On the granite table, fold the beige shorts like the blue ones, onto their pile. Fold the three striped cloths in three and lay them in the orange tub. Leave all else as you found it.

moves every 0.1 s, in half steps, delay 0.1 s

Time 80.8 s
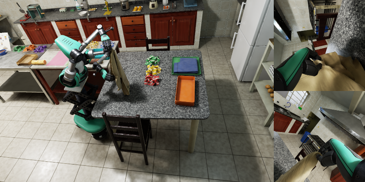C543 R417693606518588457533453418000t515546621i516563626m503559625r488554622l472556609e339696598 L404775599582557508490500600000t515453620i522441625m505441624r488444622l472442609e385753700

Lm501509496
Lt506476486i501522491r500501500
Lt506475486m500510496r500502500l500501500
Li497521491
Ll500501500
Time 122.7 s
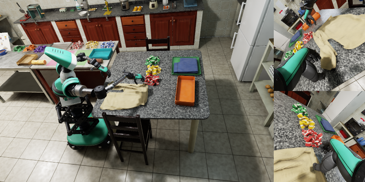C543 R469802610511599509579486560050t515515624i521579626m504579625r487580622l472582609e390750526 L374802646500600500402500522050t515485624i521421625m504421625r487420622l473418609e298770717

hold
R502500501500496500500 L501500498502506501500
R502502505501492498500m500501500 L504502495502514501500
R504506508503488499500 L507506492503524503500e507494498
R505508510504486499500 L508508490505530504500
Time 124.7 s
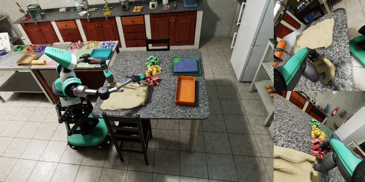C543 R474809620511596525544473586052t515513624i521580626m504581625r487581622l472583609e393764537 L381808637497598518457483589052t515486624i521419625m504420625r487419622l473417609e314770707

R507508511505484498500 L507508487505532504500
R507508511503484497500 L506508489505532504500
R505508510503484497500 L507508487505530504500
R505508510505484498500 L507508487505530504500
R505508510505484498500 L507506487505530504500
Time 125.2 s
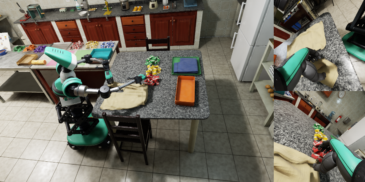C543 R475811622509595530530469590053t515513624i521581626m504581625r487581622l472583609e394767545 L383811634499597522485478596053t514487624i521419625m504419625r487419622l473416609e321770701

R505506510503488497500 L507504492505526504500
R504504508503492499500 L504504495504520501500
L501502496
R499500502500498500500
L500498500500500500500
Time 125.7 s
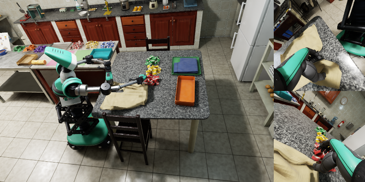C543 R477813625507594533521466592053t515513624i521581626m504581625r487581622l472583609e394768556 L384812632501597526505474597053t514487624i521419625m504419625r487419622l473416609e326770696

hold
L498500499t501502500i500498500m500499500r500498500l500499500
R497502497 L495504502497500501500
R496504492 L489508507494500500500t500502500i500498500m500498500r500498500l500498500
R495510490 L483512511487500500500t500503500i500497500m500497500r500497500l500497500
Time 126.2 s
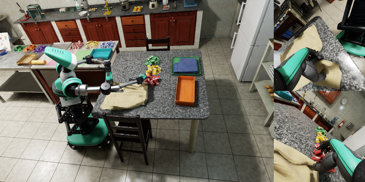C543 R476813625507594533521466592053t515513624i521581626m504581625r487581622l472583609e394768556 L384812632501597525505475597055t515488624i521418625m504418625r487417622l473416609e326770697

R495512490501500498500 L480518514483500500500i500498500
R494518492 L482524515480500501500t500504500i500496500m500496500r500496500
R496520494 L485526512480500501500
R497520497 L489530507e478518513
R497520501 L492532506496500501500m500499500e487510508
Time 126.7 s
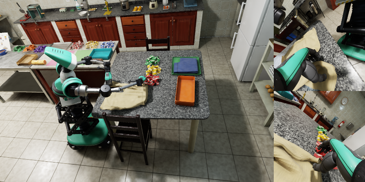C543 R475817622508594533521466592053t515513624i521581626m504581625r487581622l472583609e394771552 L380817635501599511505489599063t515492624i521414625m504414625r487413622l473413609e318777702

R497522501 L494532504t500501500
R499522502 L497530503l500499500
R500518500 L497526501
R499512504t500502500i500498500m500498500r500498500l500498500 L498518499t500497500i500503500m500503500r500503500l500501500
R501506504t501506500i500497500 L500510500t500492500i500504500m500502500r500506500l500505500
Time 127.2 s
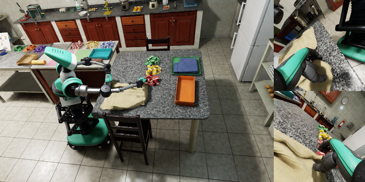C543 R475823623508594533521466592053t515513624i521581626m504581625r487581622l472583609e393773554 L378825636501600509505491599065t515493624i521413625m504413625r487413622l473412609e315780703

R501502504t500502500i500498500r500498500l500498500 Lt500497500i500502500r500502500l500502500
R501498504t500504500i500497500m500499500r500496500l500497500 Lt500498500i500501500r500505500l499504500
R500498506t501515497i500491498m500495499r500494500l500494500 Lt501489500i500506500m500504500r500505500l499504500
R500498506t500504500i500495500m500495500r500496500 L500498500t500498500i500502500m500502500r500502500l500502500
R500498506t500503500i500495500m500495500r500495500l500494500 L499498502t500496500i500505500m500507500r500505500l500505500
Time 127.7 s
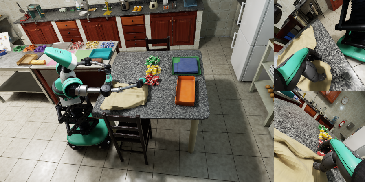C543 R475823624508594533521466592042t515520624i521575625m504578625r487577622l472579609e393773556 L379827636501600509505491599056t515487624i521417625m504416625r487419622l472418609e315780703

R501498504m500496500r500496500 Lt499498500i500505500r500505500l500505500
R501498504t500503500m500499500r500494500l500495500
Rt501514497i500493498m500497499r500495500l501496500 Lt500497500i500504500m500505500
Rt500501500i500498500m500499500r500498500l501499500 Lt501491499i500505500m500503500r500504500l500503500
Rt500496501i500501501r500502500l500502500 Lt500499500i500501500r500501500l500500499
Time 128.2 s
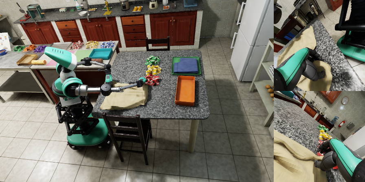C543 R475823625508594533521466592029t515527624i521569625m504572625r487569622l472571609e393773558 L379827636501600509505491599042t515481624i521425625m504423625r487425622l472423609e315780703

Rt499495502i500501501m500497501r500500499l499500500 Li500501500m500501500r500504500l500503500
Rt500508499i500496499m500498500r500497500l500496500 Lt500491499i500506499m500504500r500505500l500505500
Rt502523494i499488497m500495499r500495500 Lt502477494i499513497m500507498
Rt500502500i500498500m500499500r500498500l501498500 Lt503466488i499519495m500510497r500504500l500504500
Rt500504499i500497500m500497500r500495500l500496500 Lt499505502i500500501m500503501r500501500l500501500
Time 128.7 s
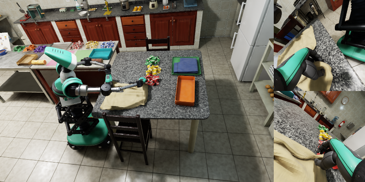C543 R475823625508594533521466592017t516534623i521564624m504569625r487567622l472568609e393773558 L379827636501600509505491599024t516469623i521433624m504429625r487431622l473429609e315780703

Rt501509497i500493499m500494499r500495500l500495500 Lt499506503i500497502m500500501r500504500l500504500
Rt501515494i500491497 Lt500497500i500503500m500502500r500504500l500505500
Rt501508497i500495498r500497500l500497500 Lt502486495i500509498m500505499r500505500l500505500
Rt501508497i500494498m500497499r500497500l500497500 L499500502t502486495l500504500
Rt501506499i499494499 Lt501494498m500504500r500503500l500503500
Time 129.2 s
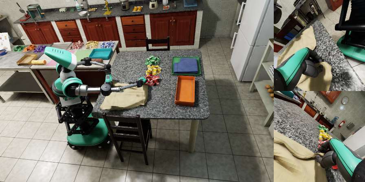C543 R475823625508594533521466592002t516543620i521559624m504562624r487561622l472563609e393773558 L379827636501600509505491599003t516456620i520441623m504435624r487436622l473434609e315780703

Rt502515494i499489497m500496499 Lt502485493i500510496m501506498r500503500l500503500
Rt503524488i499484494m501493498r500498500l500499500 Lt502481491i499513495m501507498
Rt504525486i499482493m501492498r500498500l500498500 Lt503478488i499515494m500507497r500502500l500502500
Rt504525486r500498500 Lt503478488i499516494m500506498r500502500l500502500
Rt504526485i499480492m500493497r500498500l500497500 Lt503478488i500518494m500507498r500503500l500502500
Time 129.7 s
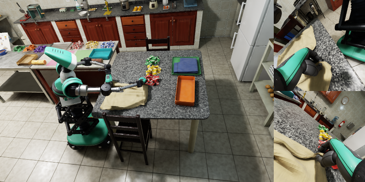C543 R475823625508594533521466592000t516544621i521560625m504558623r487558622l472560609e393773558 L379827636501600509505491599000t516453619i520441624m504440623r487440622l473438609e315780703

Rm500493497r500498500 Li499519493l500502500
Rt504526485i501479491m500492497r500498500l500498500 L499498502t503478487m501507497r500503500l500502500
Rr500498500 Lt503477487i498520492m501508497l500503500
Rt504527485i500478491l500499500 Lr500502500
Rl500499500 L500500500
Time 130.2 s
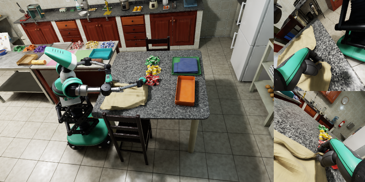C543 R475823625508594533521466592000t516546620i525558625m504558624r487555622l472557609e393773558 L379827637501600509505491599000t516451619i520441625m504441624r487444622l473442609e315780703

Ri493483493m500491496r500499500l500499500 Lt504476486i499521491r500502500l500501500
Ri491487494m500490496r500498500l500498500 Lm500509496
Rt505524486i491486494
Ri494484493 Ll500501500
Ri497482492 Li502522491
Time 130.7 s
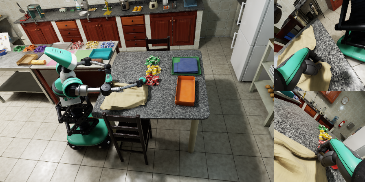C543 R475823625508594533521466592000t511549619i523555624m503559625r487553622l472555609e393773558 L379827637501600509505491599000t515451620i518440625m503442624r487446622l473443609e315780703

Rt509525486m502488495
hold
hold
Rt509525486i498481491r500499500l500499500 Lt503476486
R500496500 L500498500
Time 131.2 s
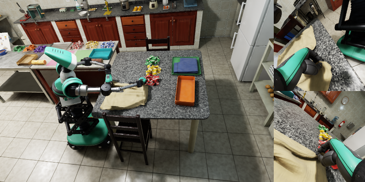C543 R475823625508594533521466592000t510549620i521555625m503560626r487553622l472554609e393773558 L379827637501600509505491599000t517451620i522441625m504443624r487446622l473444609e315780703

R501492498498502499500m502487494r500498499 L501488498498498499500m501508497r500501500
R503484499 L501474498l500501500
R504476499496502499500 L501456498496496499500t503476485i497523490
R504470499497504497500m500486494r500499500 L503444499494494498500t503475485
R505468498497504497500t507525485e506480477 L503440499493494495500
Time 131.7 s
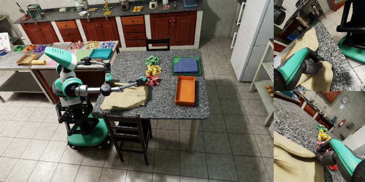C543 R476820625509594532522467592000t512549620i525554625m505560626r487552621l472553609e393772557 L379820636501600507503493600000t518451620i525441626m504444624r487447622l473445609e315779704

R506468496495504496500 L503440499493494495500i494522491r500501500
R508468496494504498500 L503440499492494497500m500507497l500501500
R505470498496504499500t508526485 L503440499492494497500t502475485e502476507
R505472498497504497500 L503440497492494497500i497524490
R505472498495504496500 L505440498493494495500t504474485
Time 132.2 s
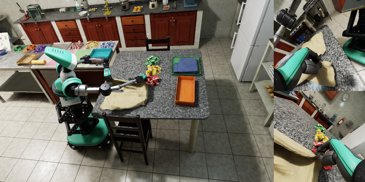C543 R478812624512595528524470592000t512549620i525554625m503560626r487551622l472553609e394767552 L380805636504600501497499600000t516450620i521441626m503446624r487448622l473446609e315774706

R506474496495504496500 L503440497492494497500m501507496r500501500
R506472496497504497500 L503440499491492497500m501508496l500501500
R505474498495504496500 L503440499491492497500t502474484
R505476498495504496500 L503440499491492497500
R506476496495504496500 L503440497491494497500
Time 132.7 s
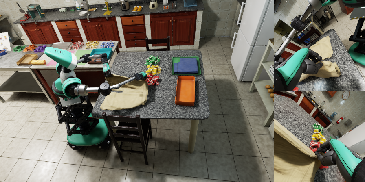C543 R479806623516596523527473593000t512549620i525554625m503560626r487551622l472553609e395763550 L382790635507600494491507599000t518450621i525441626m504445625r487449622l473446609e315770707

R506476496497504497500 L501440496491494497500e501478503
R506478496496504494500 L501440496491492497500
R504478495496504494500 L501442496491492497500
R504484495497504497500 L501452496492494497500
R503488497499504497500 L501464498494496498500
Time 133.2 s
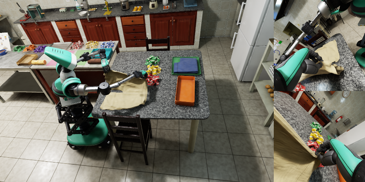C543 R481800622520596519529475593000t512549620i525554625m503560626r487551622l472553609e395760548 L383775634510599486485515598000t518450621i525441626m504445625r487448622l473445610e315765707

L500480500
R503498499498500499500
hold
hold
hold
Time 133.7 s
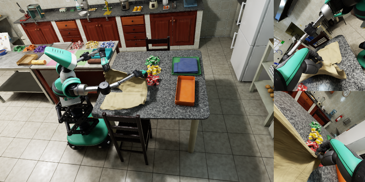C543 R481799622521596518530476592000t512549620i525554625m503560626r487551622l472553609e395759548 L383772634511598484484517597000t518450621i525441626m504445625r487448622l472445610e316764707

B497496500
B492489500
B486480500
B481471500
B476464499
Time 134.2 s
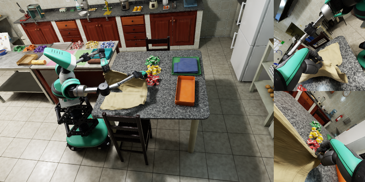C543 R480799616520596518530477593000t512549620i525554625m503560626r487551622l472553609e394759543 L383772628510598484484518597000t518450621i525441626m504445625r487448622l473445610e315764702

B472460499
B470458499
B470457500
B471458500
B474462500
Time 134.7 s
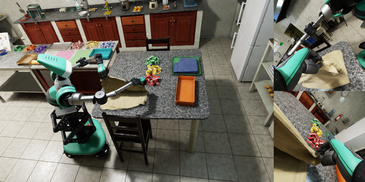C543 R477798589521596518530476592000t512549620i525554625m503560626r487551622l472553609e391759518 L379771601511598484484517597000t518450621i525441626m504445625r487448622l473445610e312764678

B477467499
B482474499
B487482500
R501502503 B494491500
hold
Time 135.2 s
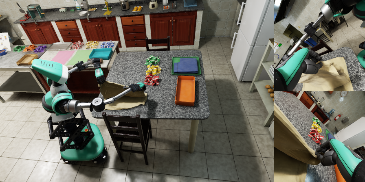C543 R475798572521596519530476592000t512549620i525554625m503560626r487551622l472553609e388759499 L377771583511598485484517597000t518450621i525441626m504445625r487448622l473445610e310764659

hold
hold
hold
hold
hold
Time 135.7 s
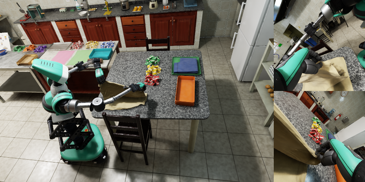C543 R475799572521596518530476592000t512549620i525554625m503560626r487551622l472553609e388759498 L377772584510598484484517597000t518450621i525441626m504445625r487448622l473445610e310764658

hold
hold
hold
hold
R498498499 L498498499500500500500
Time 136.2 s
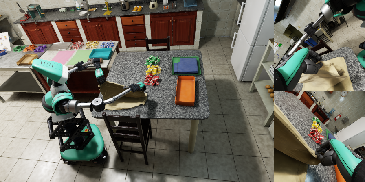C543 R475799572521596518530476592000t512549620i525554625m503560626r487551622l472553609e388759498 L377772584510598484484517597000t518450621i525441626m504445625r487448622l473445610e310764658

hold
hold
L498500499
hold
hold
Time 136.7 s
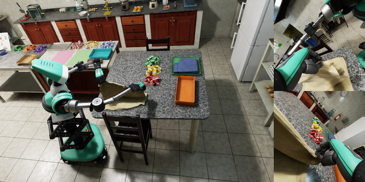C543 R474798572521596518530476592000t512549620i525554625m503560626r487551622l472553609e388759497 L377771584510598484484517597000t518450621i525441626m504445625r487448622l473445610e310764658

hold
hold
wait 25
R502500501 L500498506
R501498503 L504496514
R501496504 L507492522
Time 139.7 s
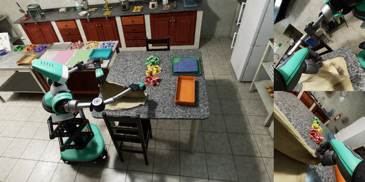C543 R475798572521596518530476592000t512549620i525554625m503560626r487551622l472553609e388759498 L378771585510598484484517597000t518450621i525441626m504445625r487448622l473445610e310764658

R500496506 L510490527
R499496508 L510490531501500498500
R499494510 L509492533
R501494509 L509494533
R502496507 L509494533
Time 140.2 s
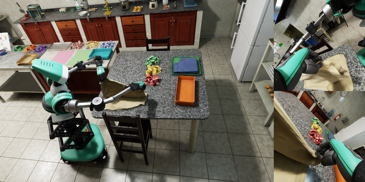C543 R474797574521596518530476592000t512549620i525554625m503560626r487551622l472553609e389758499 L380769592511598484484517597000t518450621i525441626m504445625r487448622l473446610e309763658

R500496506 L508496532501500498500
R500496506 L508496532
R500496506 L505498534
R500496506 L505498534
R500496506 L505498534
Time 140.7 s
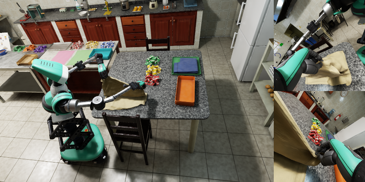C543 R475796576521596518530476592000t512549620i525554625m503560626r487551622l472553609e389758501 L382769601511598484484517597000t518450621i525441626m504445625r487448622l473446610e308763659

R501498504 L505498534
R501498504 L505498534
R501498504 L505500534
R501498504 L504502531
R501500503 L503504527
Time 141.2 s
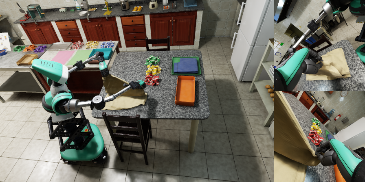C543 R475796577521596518530476592000t512549620i525554625m503560626r487551622l472553609e389757503 L384769609511598484484517597000t518450621i525441626m504445625r487448622l473445610e307763660

R503504497 L501514515e489502507
R505508493 L499524504
R503508492 L497526497
R502506494 L497518497
L498508499
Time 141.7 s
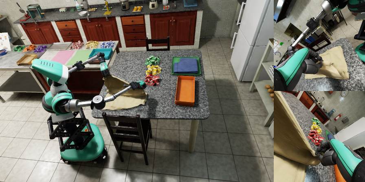C543 R475797577521596518530476592000t512549620i525554625m503560626r487551622l472553609e389758504 L384774612511598484485517597000t518450621i525441626m504445625r487448622l473445610e306764661

L498502499
hold
hold
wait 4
R500502494 L496502492
R499504491 L495504483
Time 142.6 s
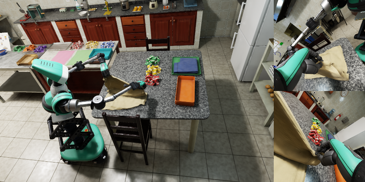C543 R475797577521596518530476592000t512549620i525554625m503560626r487551622l472553609e389758504 L384775612511598485485517597000t518450621i525441626m504445625r487448622l473445610e305765661

R500506487497500501500 L493508472498498499500
R501508485496500501500 L492510463
R501510485496500501500 L493512461496500499500
R499510485 L493512461
R499510485497500501500 L493514461
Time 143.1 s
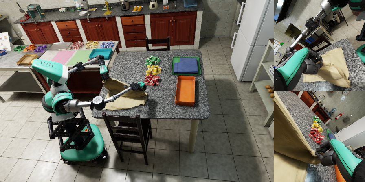C543 R475799574520597516530479593000t512549620i525554625m503560626r487551622l472553609e389759502 L383778604511598483484519597000t518450621i525441626m504445625r487448622l473446610e305767661

R499510485496502501500 L493516461498500499500
R501510485496502501500 L493518461
R500510487496500501500 L493518461496498499500
R500510487496500501500 L492518463e498508499
R498508487496500501500 L493518466e498506499
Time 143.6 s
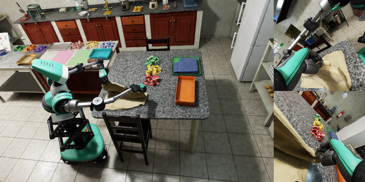C543 R475802570520597512531482593000t512549620i525554625m503560626r487551622l472553609e388759500 L381782594512597481484521597000t518450621i525441626m504445625r487448622l473446609e306771660

R498508487496500501500 L493518466498500499500l499501500e501510496
R500508487496502501500 L493522466496502501500e502514494
R500510489496502501500 L495524466
R500508489496500501500 L496524469497500501500
R500510489496500501500 L494524468
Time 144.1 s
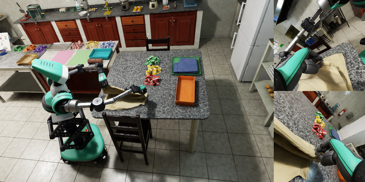C543 R475805567519598508532486594000t512549620i525554625m503560626r487551622l472553609e388759499 L380788585511597479485522596000t518450621i525441626m504445625r487449622l473447609e306773658

R500510489496500501500 L494524468497500501500
R498510489496500501500 L494524468
R498510489496500499500 L496526471496500501500
R499510491496502499500 L496526471
R499510491496502501500 L496526471
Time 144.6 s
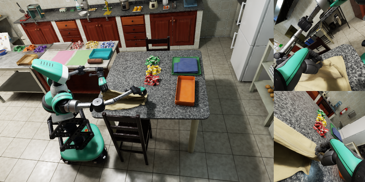C543 R475808564519598505532489594000t512549620i525554625m503560626r487551622l472553609e388760498 L379795577510597477484525596000t518450621i525441626m504445625r487449622l473447609e307777656

R500510489496500501500 L494526470498500499500
R500512489496500501500 L494528470497500501500
R500512489494502500500 L496528471497500501500
R500512489494502500500 L496526471497500501500
R500512489496500501500 L494526470496500501500
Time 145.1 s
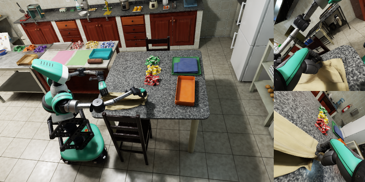C543 R475811561519598500533494594000t512549620i525554625m503560626r487551622l472553609e388761497 L378802569510596475484526595000t518450621i525441626m504445625r487449622l473447609e308782654

R498512489495500502500 L494526470495500502500
R500512489495502502500 L496528471
R500512489495502502500 L495528473497500503500
R500514489495500502500 L493528472e503510491
R500514489493500502500 L495530473497500503500e503510492
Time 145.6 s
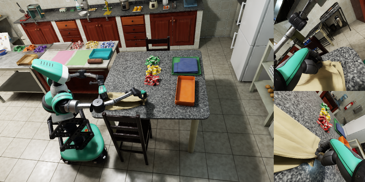C543 R475815558517599496534498594000t512549620i525554625m503560626r487551622l472553609e388761497 L376809562507596472484529594000t518450621i525441626m504445625r487449622l472447609e309786651

R500516489 L497528473
R500518489496502501500 L494532475496500501500
R500518489493502502500 L496530475496500501500
R500518489493502502500 L495534477496500501500
R499520491493500502500 L497534480496498501500
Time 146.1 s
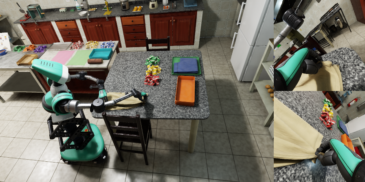C543 R475819555515598490535504594000t512549620i525554625m503560626r487551622l472553609e388762498 L375817555506595469483531594000t518450621i525441626m504445625r487449622l472447609e309790648

R500524489495500502500 L496534482496498501500
R499520491495502502500 L495528485496500499500
R500514494 L495520490
R499506497498500499500 L498510495498500499500
hold
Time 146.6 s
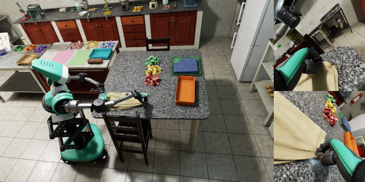C543 R475824553513598486535508593000t512549620i525554625m503560626r487551622l472553609e388764500 L374825551506594467483534593000t518450621i525441626m504445625r487449622l472447609e308795645

hold
hold
Rt507525485i495482492 L500500500
Rt506516492i495487495m501490496r500502500l500502500 Lt501484491i495518493m501505497r500499500l500498500
Rt505499501i498497499m501495498r500505500l500505500 Lt499501500i496508497m500500499r500495500l500495500
Rt506488504i501502500m501497499r500506500l500506500 Lt498513503i497502499m500497501r500493500l500494500
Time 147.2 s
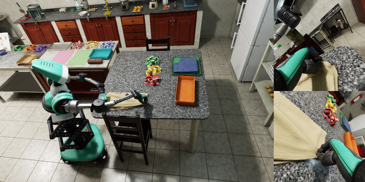C543 R475824553514598486535508593000t509549620i520555625m503560626r487552622l472554609e388764500 L374825551506594466483534592000t517450621i524441626m504445625r487448622l472446609e308795645

Rt506486504i500503500r500505500l500505500 Lt498515504i498502499l500495500
Rt507487503i499503500 Lt498515504i498502499m500497501
R500500500t503491501i500505500m500501499r500503500l501503500 Lt499510501i499498499m500496500r500497500l500497500
Rt500496501i500507501m500503500r500504500l501504500 Lt500504500i500496500m500496500r500497500l500496500
Rt499499500i500507501
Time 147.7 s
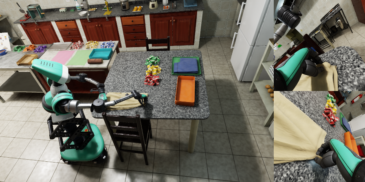C543 R475824553514598486535508593010t516533624i521557625m504558625r487559622l472560609e388764500 L374825551506594466483534592010t514467625i521443625m504441625r487441622l473439609e308795645

Rl500502500 Lm500499500
Rt499499500i500506500m500503500r500503500l500503500 Lt500502500i500497500m500497500r500497500l500497500
Rt499497500i500506500m500504500r500503500l500504500 Lt500503500i500497500m500497500r500496500l500497500
Ri500506500l500503500 Li500497500
hold
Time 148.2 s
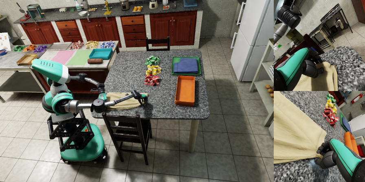C543 R475824553514598486535508593018t515531625i521565625m504563625r487564622l473566609e388764500 L374825551506594466483534592017t515469624i521437625m504437625r487437622l473434610e308795645

Rt500497500i500504500m500503500r500503500l500503500 Lt500503500i500497500m500497500r500498499l500497500
Rt500497500i500505500m500503500r500504500l500504500 Lt500504500i500496500m500496500r500497499l500496500
Rl500503500 Li500497500
Ri500502500
Rt500496500i500503500m500503500r500503500l500503500 Lt501503500i500498500m500498500r500497500l500498500
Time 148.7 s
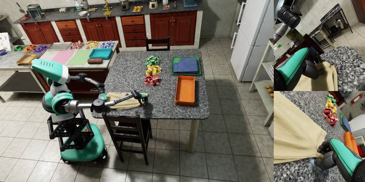C543 R475824553514598486535508593028t515527625i521571625m504567626r487568622l473570609e388764500 L374825551506594466483534592026t514473624i521432625m504432625r487433621l473430610e308795645

Rt500496500i500501500m500504500r500503500l500504500 Lt501504500i500496500m500497500r501496500l500497500
Ri500499501l500503500 Li500497500m500497500
Lt500502500
R500496500i500499500 L498496499
R499482496e504484495 L499482496
